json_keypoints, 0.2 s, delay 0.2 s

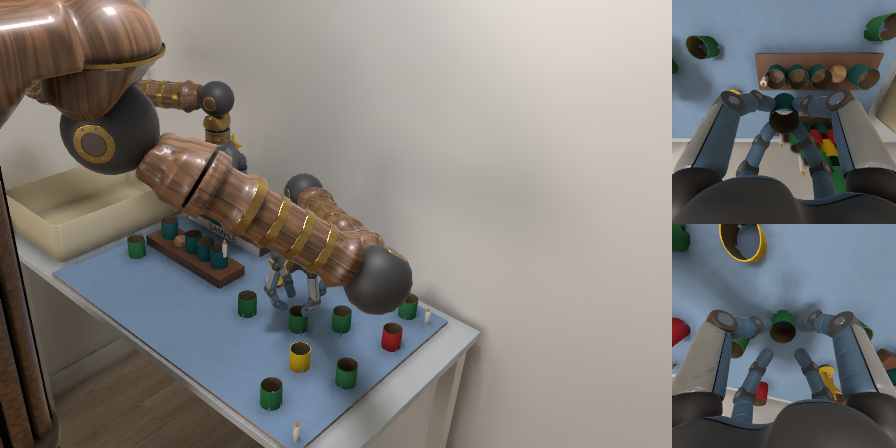R 558 -185 91, 0 0 -100, 37 93 0, 55, tips 0 -38 179, 37 0 179, 0 37 178, -38 0 178. L 601 126 201, 1 -1 -100, -70 71 -1, 41, tips 0 31 178, 30 0 178, 0 -30 178, -30 0 178. Base. Camera -380 -985 1021, 69 52 -50, 63 -77 7
{"right": {"points": [558.4, -185.2, 211.0, 544.4, -220.1, 91.0, 572.2, -150.2, 91.0], "thumb": [0.0, -37.7, 178.6], "index": [37.5, 0.0, 178.6], "middle": [0.1, 37.1, 178.4], "ring": [-37.9, -0.3, 178.3]}, "left": {"points": [599.9, 126.7, 321.1, 579.5, 147.5, 200.8, 622.1, 104.4, 201.4], "thumb": [0.0, 30.6, 178.1], "index": [30.4, -0.1, 178.2], "middle": [-0.2, -29.5, 178.3], "ring": [-30.1, -0.2, 178.1]}, "base": [0.0, 0.0, 0.000]}

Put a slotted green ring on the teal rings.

{"right": {"points": [558.4, -184.9, 210.8, 544.5, -219.6, 90.8, 572.2, -149.9, 90.8], "thumb": [0.0, -37.1, 178.6], "index": [37.6, 0.0, 178.5], "middle": [0.1, 36.6, 178.3], "ring": [-38.0, -0.3, 178.3]}, "left": {"points": [583.0, 221.7, 302.6, 566.8, 238.0, 182.6, 599.2, 205.2, 182.6], "thumb": [0.0, 26.6, 176.3], "index": [24.4, -0.1, 176.0], "middle": [-0.2, -23.2, 175.6], "ring": [-23.8, -0.2, 175.3]}}
